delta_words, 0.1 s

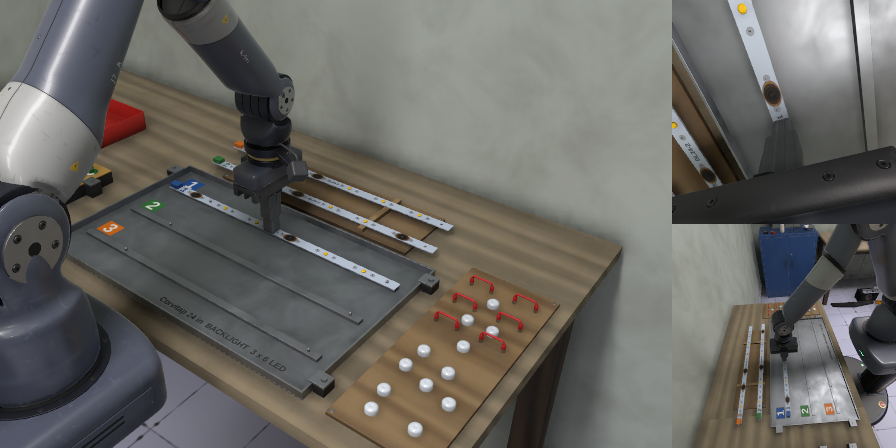R -100 624 956, 0 100 1, -61 1 -79, 0. Base. Camera 640, 0 55 84, 100 -1 0

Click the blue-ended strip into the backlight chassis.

R down 12 near 1 tipaway 0 B500500500
